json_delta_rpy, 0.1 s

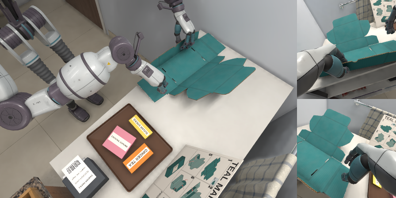R 692 103 85, -2 25 -97, 99 -10 -5, 39, tips 22 28 153, 29 87 155, 6 87 154. L 664 393 51, 4 -27 -96, -99 11 -7, 0, tips 21 -57 151, 29 -72 153, 6 -77 154. Base. Camera 915 -289 820, -25 37 -89, 83 55 0

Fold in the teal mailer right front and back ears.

{"right": {"position": {"x": 9.7, "y": 0.6, "z": 1.4}, "rotation": {"roll": 0.9, "pitch": 0.6, "yaw": 1.1}, "grip": 0.34}, "left": {"position": {"x": 4.5, "y": 0.2, "z": -2.3}}}
